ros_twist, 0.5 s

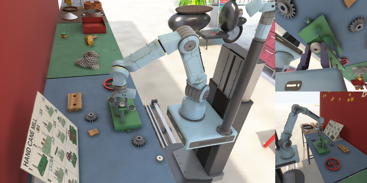R 533 63 966, 0 -1 -100, 94 -35 1, 26. Base. Camera 689 934 1650, -23 -79 -57, -97 24 5

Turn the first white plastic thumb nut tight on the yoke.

twist: {linear: {x: -0.020, y: -0.014, z: 0.000}, angular: {x: 0.02, y: -0.01, z: -2.19}}
gripper: {position: 0.016}
cmd_vel: {linear: {x: 0.000, y: 0.000}, angular: {z: 0.000}}
